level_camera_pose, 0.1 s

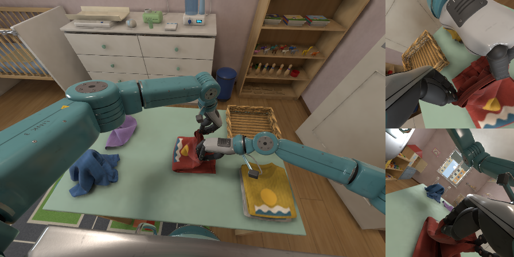R 30 491 249, -47 88 4, -86 -46 22, 0, tips 14 33 124, 21 45 124, 4 45 124. L 42 492 369, -47 88 4, -88 -46 -9, 0, tips 16 -41 125, 21 -55 125, 4 -51 126. Base. Camera 1374, 0 79 61, 100 0 0
R507623312453588504414454522000t500500500i500500500m500500500 L510623342453588504412454491000t500500500i500500500m500500500 B500500500

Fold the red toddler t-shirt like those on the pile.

R510627312450586504416450522000t503516495i498491496m500496498 L513627342450586505414450490000t500483493i499509496m501508496
